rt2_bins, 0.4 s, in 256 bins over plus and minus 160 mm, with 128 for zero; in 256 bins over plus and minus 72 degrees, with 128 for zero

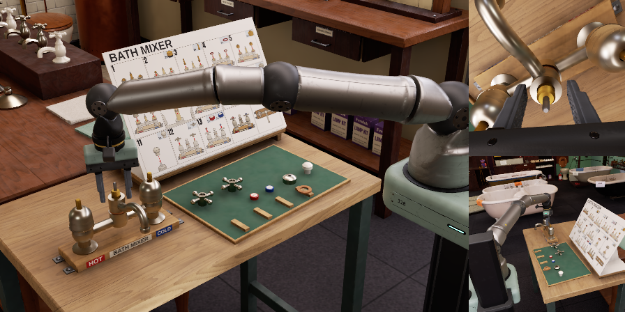R 622 -439 946, 0 0 -100, 91 -41 0, 47. Base. Camera 1186 677 1680, -56 -69 -47, -77 64 -1

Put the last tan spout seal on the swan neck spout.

0 105 134 169 128 128 133 131 128 128 128
